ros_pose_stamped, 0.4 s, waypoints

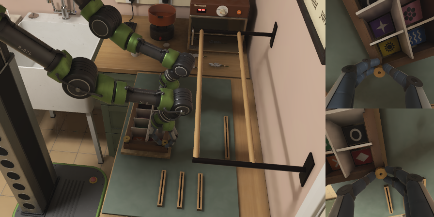R 599 -121 82, 5 -1 -100, 99 -10 5, 16, tips 0 -16 144, 12 19 146, -12 14 146. L 597 110 81, 3 -4 -100, -88 46 -5, 10, tips 0 15 143, 12 -8 144, -12 -18 147. Base. Camera 681 -977 1091, -7 72 -69, 99 11 1
right_pose: {position: {x: 0.5985, y: -0.1214, z: 0.0825}, orientation: {x: 0.741, y: 0.671, z: 0.016, w: 0.018}}
right_gripper: {position: 0.0156}
right_thumb: {thumb_x: 0.0000, thumb_y: -0.0161, thumb_z: 0.1441}
right_index: {index_x: 0.0115, index_y: 0.0190, index_z: 0.1463}
right_middle: {middle_x: -0.0115, middle_y: 0.0142, middle_z: 0.1457}
left_pose: {position: {x: 0.5973, y: 0.1100, z: 0.0814}, orientation: {x: -0.517, y: 0.856, z: -0.024, w: 0.004}}
left_gripper: {position: 0.0104}
left_thumb: {thumb_x: 0.0000, thumb_y: 0.0146, thumb_z: 0.1433}
left_index: {index_x: 0.0115, index_y: -0.0083, index_z: 0.1437}
left_middle: {middle_x: -0.0115, middle_y: -0.0175, middle_z: 0.1466}
base: {forward: 0.0000, left: 0.0000, turn_left: 0.000}

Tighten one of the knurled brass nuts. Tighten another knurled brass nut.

right_pose: {position: {x: 0.5981, y: -0.1234, z: 0.0832}, orientation: {x: 0.809, y: 0.588, z: 0.013, w: 0.018}}
right_gripper: {position: 0.0008}
right_thumb: {thumb_x: 0.0000, thumb_y: -0.0061, thumb_z: 0.1404}
right_index: {index_x: 0.0115, index_y: 0.0062, index_z: 0.1420}
right_middle: {middle_x: -0.0115, middle_y: 0.0085, middle_z: 0.1439}
left_pose: {position: {x: 0.5998, y: 0.1159, z: 0.0822}, orientation: {x: -0.422, y: 0.906, z: -0.020, w: 0.006}}
left_gripper: {position: 0.0000}
left_thumb: {thumb_x: 0.0000, thumb_y: 0.0070, thumb_z: 0.1412}
left_index: {index_x: 0.0115, index_y: -0.0073, index_z: 0.1432}
left_middle: {middle_x: -0.0115, middle_y: -0.0063, middle_z: 0.1430}
base: {forward: 0.0001, left: 0.0004, turn_left: 0.000}
